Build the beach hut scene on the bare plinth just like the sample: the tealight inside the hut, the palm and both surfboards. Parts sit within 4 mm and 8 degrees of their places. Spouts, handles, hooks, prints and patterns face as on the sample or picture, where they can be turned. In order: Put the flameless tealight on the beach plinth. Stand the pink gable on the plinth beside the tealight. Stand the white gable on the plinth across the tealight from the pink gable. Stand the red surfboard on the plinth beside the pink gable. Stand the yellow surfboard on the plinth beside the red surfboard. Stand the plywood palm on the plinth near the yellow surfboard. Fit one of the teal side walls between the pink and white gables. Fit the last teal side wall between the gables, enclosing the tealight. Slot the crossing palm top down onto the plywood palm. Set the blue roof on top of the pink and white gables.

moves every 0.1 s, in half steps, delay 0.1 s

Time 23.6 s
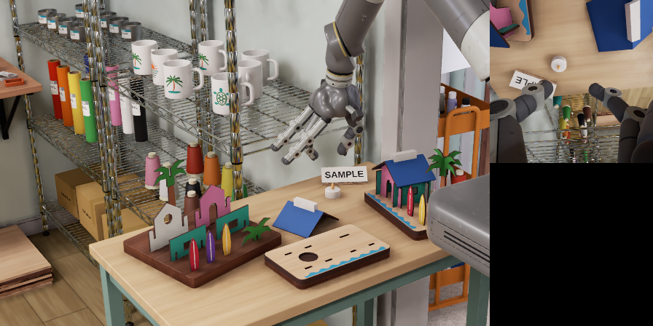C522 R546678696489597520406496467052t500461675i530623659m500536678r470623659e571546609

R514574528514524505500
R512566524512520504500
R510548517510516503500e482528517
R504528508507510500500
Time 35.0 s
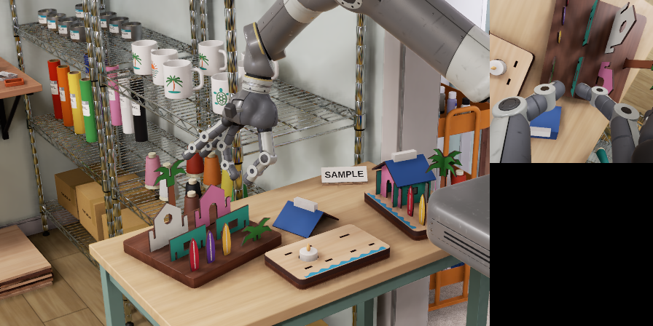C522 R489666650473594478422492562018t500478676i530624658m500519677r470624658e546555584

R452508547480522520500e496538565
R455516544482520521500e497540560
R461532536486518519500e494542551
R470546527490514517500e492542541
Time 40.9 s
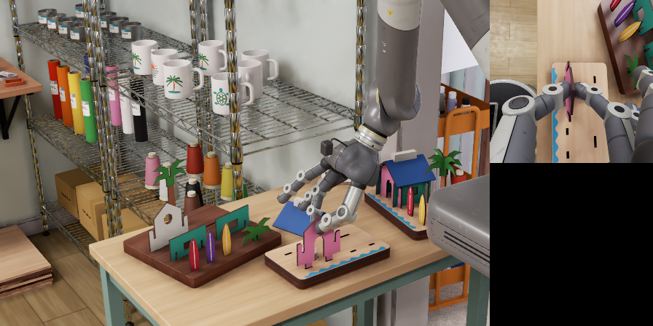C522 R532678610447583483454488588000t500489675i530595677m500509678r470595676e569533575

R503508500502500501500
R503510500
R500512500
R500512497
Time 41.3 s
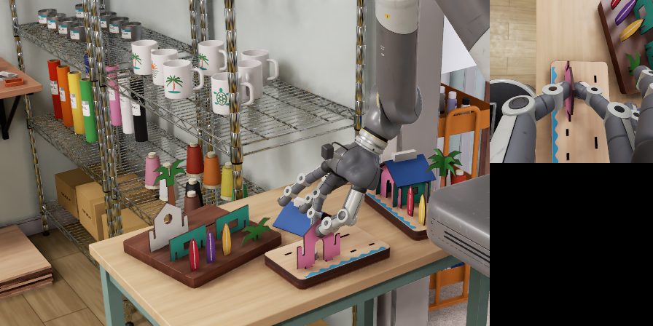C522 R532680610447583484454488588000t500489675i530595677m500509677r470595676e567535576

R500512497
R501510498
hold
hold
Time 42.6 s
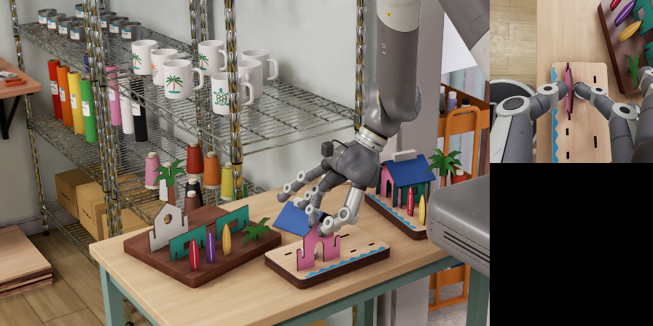C522 R532675610447583484454488588014t500480675i530606671m500518678r470607670e575530573

R469426514504498491500t500499501i500512491r500512492
R443438522509496484500i500509493r500508494
R421456528512494477500r500505496e486504459
R410476527516492472500e439524452
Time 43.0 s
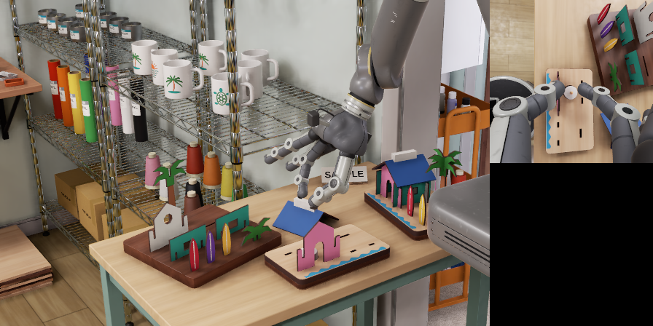C522 R523660614455588487451487586018t500478676i530623658m500520678r470623659e583525564

R405490524517492470500i500501499
R404496525520494470500
R402500531522494471500
R399500532522492471500
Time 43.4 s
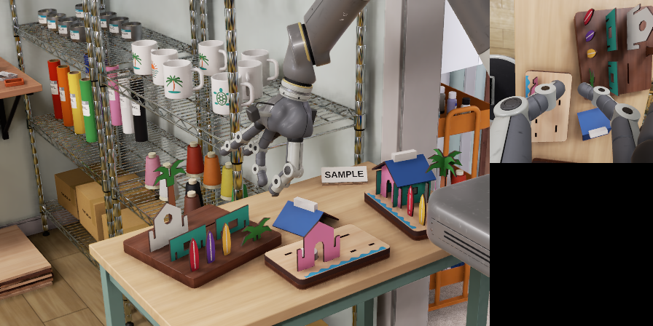C522 R503658620477597498443488581018t500479676i530623658m500520678r470625657e562537554

R396500532522492471500i500502498e401592466
R399500532522492474500e408598476
R402500531524492475500
R409500532522492477500
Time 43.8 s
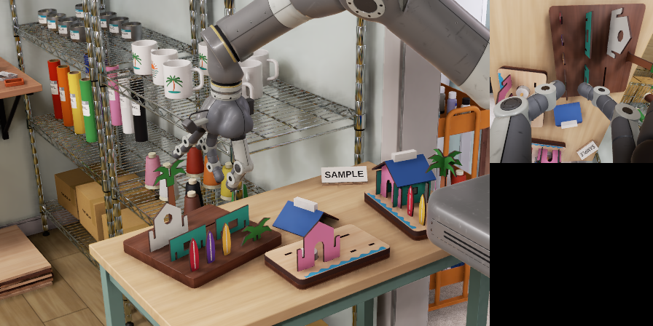C522 R481658628499599513436489576018t500479676i530623659m500520678r470625657e541558549

R414502528520492480500
R422510524519494482500
R429520522519494484500
R436528519517494488500
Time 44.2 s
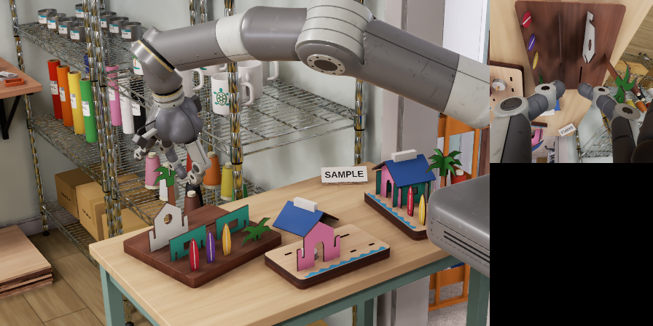C522 R461661634516594530430489571018t500479676i530623659m500520678r470625657e529579556

R451546516513494490500
R467564510508496493500
R484566505504498498500
R493556502
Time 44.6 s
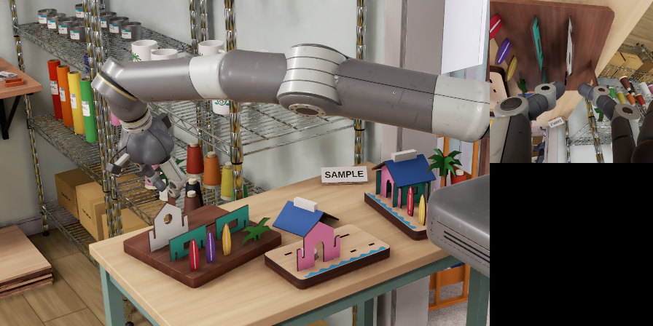C522 R454672637521591536428490568018t500479676i530623659m500520678r470625657e524596564

R500536500
R500520500
R500510500
hold
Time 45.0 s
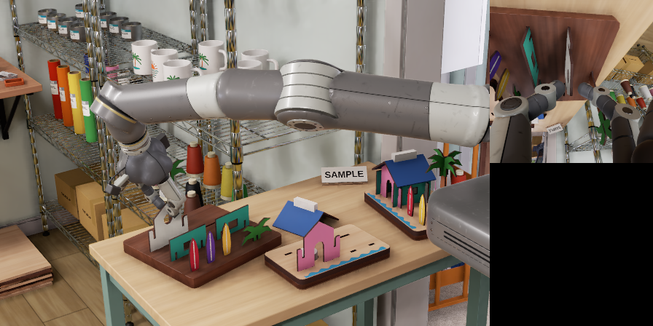C522 R453679637521591537428489568018t500479676i530623659m500520678r470625657e524599564

hold
hold
R501500498t500504500i500502498m500497500
R501502498t500506500m500495500
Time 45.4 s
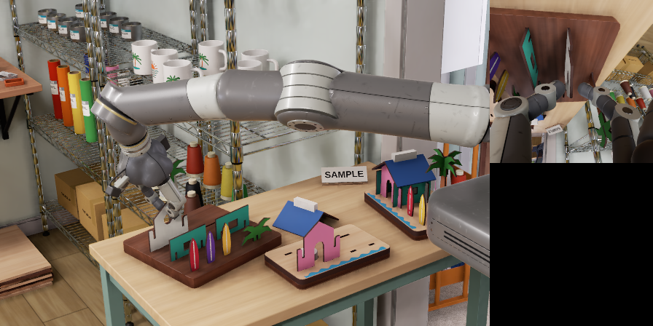C522 R453679637521591537428489568015t500480676i530622659m500518678r470625657e524598563

hold
Rt500506500m500495500
Rt500506500m500495500
Rt500506500m500495500
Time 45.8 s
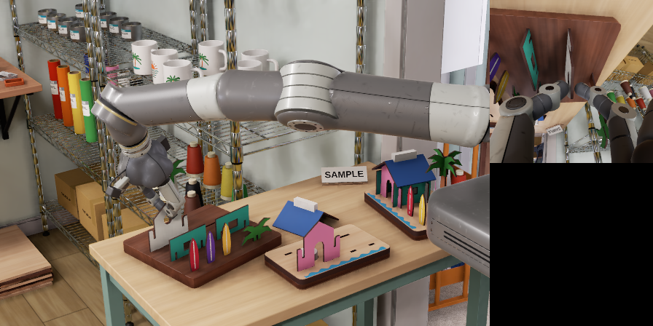C522 R453679637521591537428489568002t500487676i530622659m500513678r470625657e524598563

Rt500505500m500495500
Rt500505498i500502498m500493497
Rt500514493i500499501m500478489r500496503
Rt500522487i500496504m500465479r500493506
R502500501t500524486i500493506m500463477r500492506
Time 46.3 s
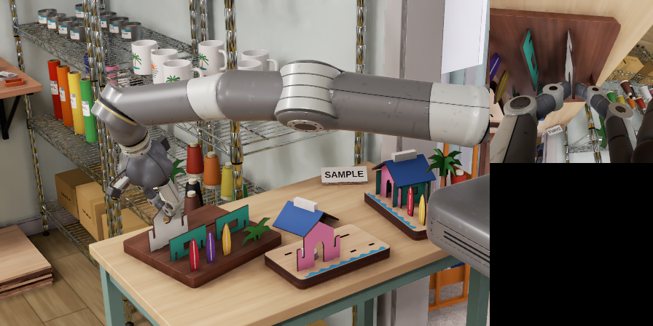C522 R453679637521591537428489568000t500490675i530620661m500511678r470621660e524598563

Rt500524487i500491507m500462477r500492506
R500492500i500492506r500492506
R500484500i500494504r500492505
R500464500r500492505
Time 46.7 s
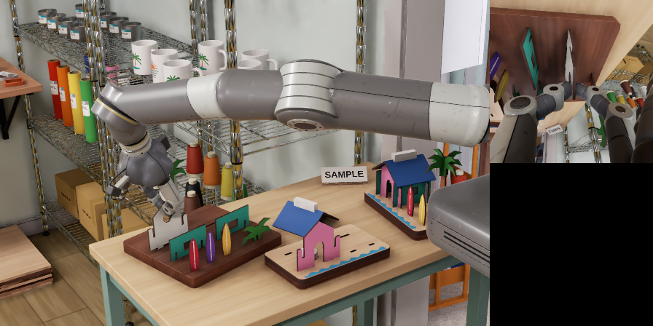C522 R453678637521591537428489568000t500490675i530610669m500511678r470611667e524597563

R502446501i500497502r500492505e504480495
R506428499i500495503r500492505
R518422496500502500500r500492505
R539424494500504500500
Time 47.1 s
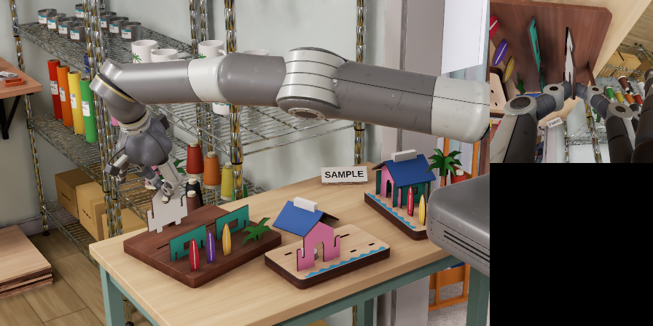C522 R456661637520591537428488569000t500490675i530605672m500511678r470600674e525590561

R561436488500506500500i500497502r500496502
R579456484501508498500
R592476481500508497500
R599490481500510497500e535448436
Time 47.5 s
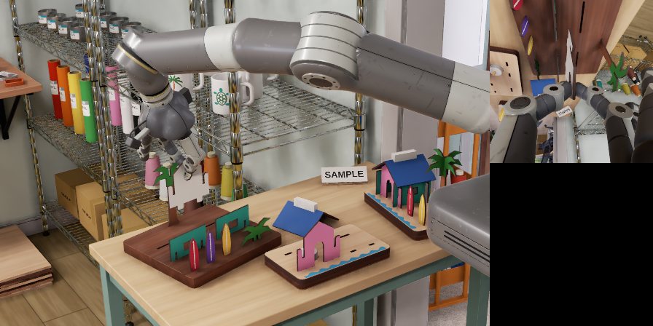C522 R471653634522591536431488572000t500490675i530603673m500511678r470597676e532573548

R602498481501510498500i500501499r500498500e536456439
R602508481501510498500e535460446
R602518481500510497500e532466454
R598534483500510497500i500498501m500462476r500499500e527476460
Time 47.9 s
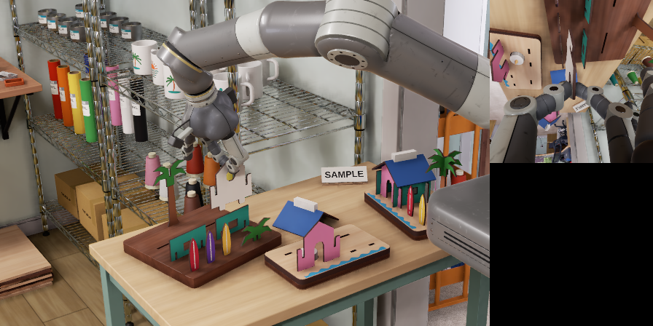C522 R497656629525591534437488577000t500491675i530603673m500511678r470595676e540564536

R592546484501508498500e521486466
R588558483501508498500e513498470
R580562483498508499500i500497501e508504476
R568560486498506499500e502508484
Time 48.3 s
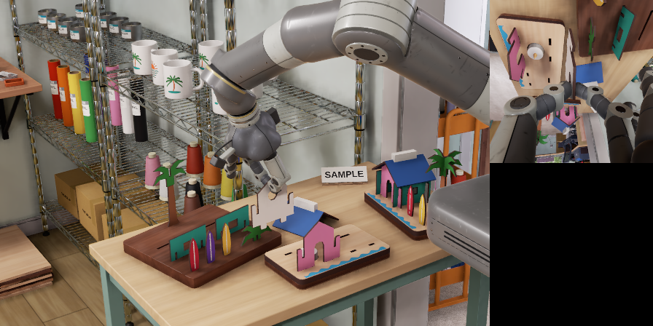C522 R513667626527591532441489580000t500490675i530600674m500511678r470594676e544562529

R552552491501506498500e497508490
R532534494i500497501e496508495
R514518498i500496502e497506498
R506508499e497502500
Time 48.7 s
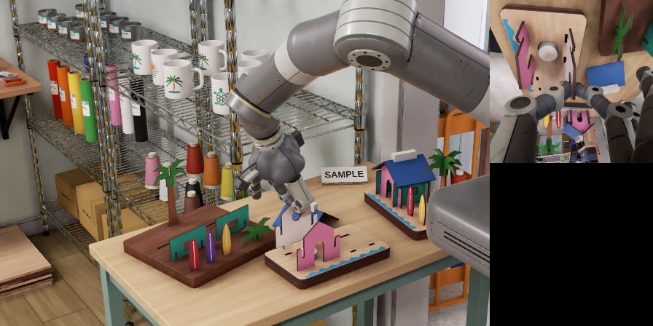C522 R521675624528590532443489582000t500490675i530596676m500511678r470594676e544563527

Re499500502
hold
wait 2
R501502498500500503500
R504506495503500502500
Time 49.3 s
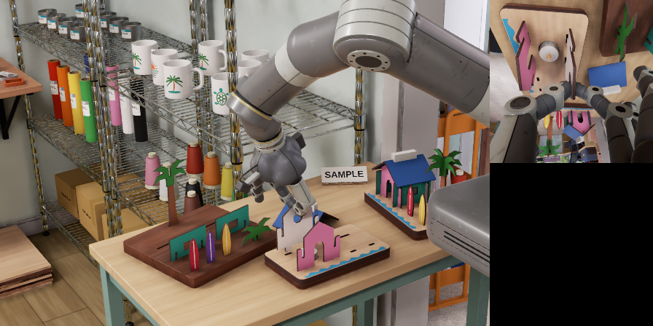C522 R521676624528591532443488582000t500490675i530595677m500511678r470594676e544563527

R504506495503500502500
R501506498
R499506502
R502508501
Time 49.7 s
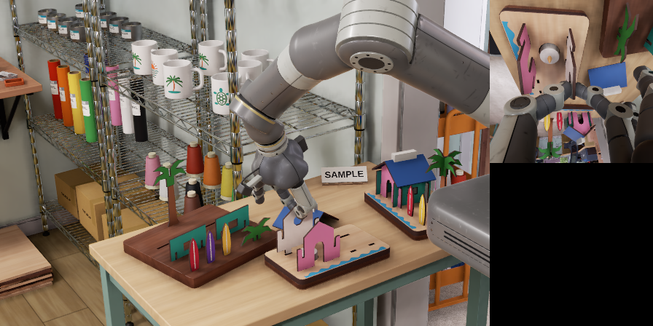C522 R522677624526590533444486581000t500490675i530595677m500511678r470594676e544564526

R500510500
R500510500498500499500
R500510500
R500512500
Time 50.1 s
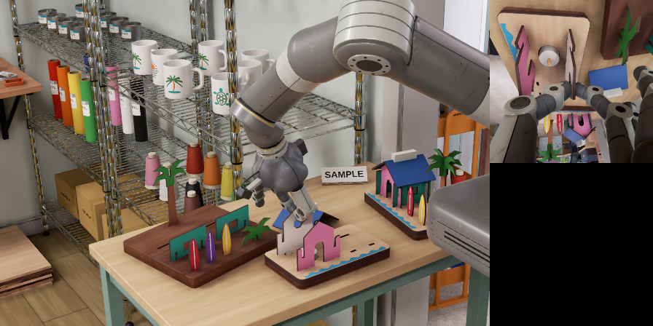C522 R521679624527591533444487582000t500491675i530595677m500511677r470594676e543565527

R500512500
R502512501
hold
R500510500
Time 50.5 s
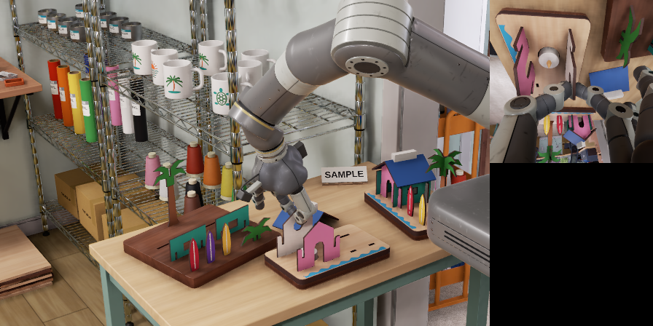C522 R521680624527590533444487582000t500491675i530595677m500511677r470594676e542565527

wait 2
R500506500t500517491m500470484
R500502500t500506498m500489496
R500502500t500499500m500501500
R500500500t500498500m500502500
R500496500t500497500m500502500
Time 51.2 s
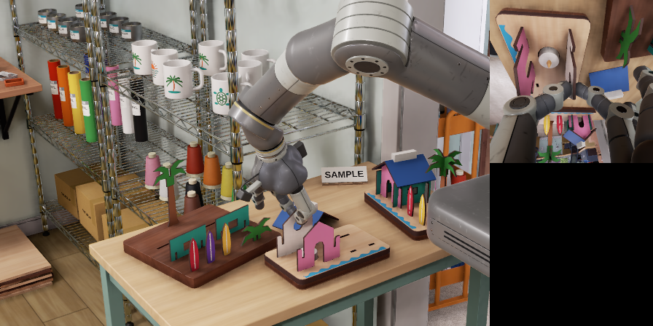C522 R521680624527591533444487582002t500488675i530595677m500514678r470594676e543565527

R502486501t500496499m500503499
R502468501t500490500i500515492m500507500r500514493e511488496
R500456500i500522487m500506500r500517491e515482494
R494460498499498502500t500494501i500522486m500503501r500520488e516478499
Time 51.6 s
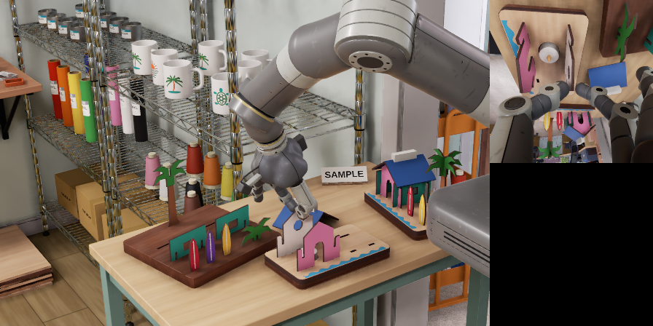C522 R521674624527591533444487582014t500481675i530607670m500519678r470605671e545562526

R488468496496498505500i500514490m500501500r500515490e517474508
R475480494492498511500i500509492r500511492e516470519
R460490490487496518500t500499500i500506495r500509493e514466531
R448498486480494523500e515462544
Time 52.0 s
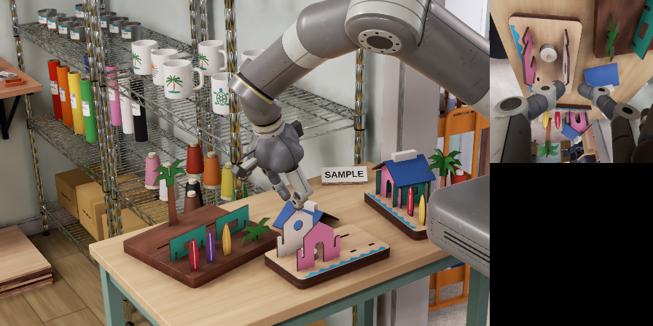C522 R516669622518594528443487581017t500479676i530622659m500520678r470621660e549555530

R439500484480492527500i500502498
R438498483478492529500
R438498483478492529500i500501499
R436500485477492530500i500504496
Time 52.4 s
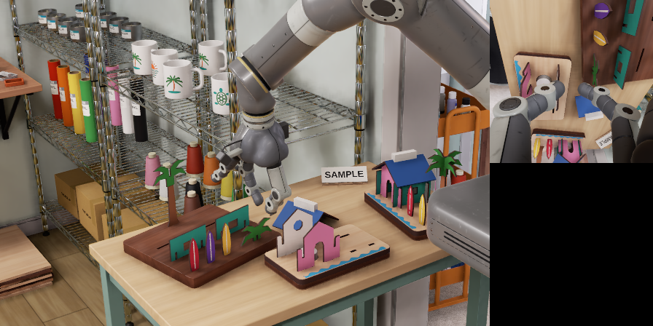C522 R502669618498599512440489579018t500478676i530621660m500520678r470624657e552547542

R435500484477492530500
R436498482476494529500e506484559
R436500482476492529500i500503498e501492558
R435502484477492530500
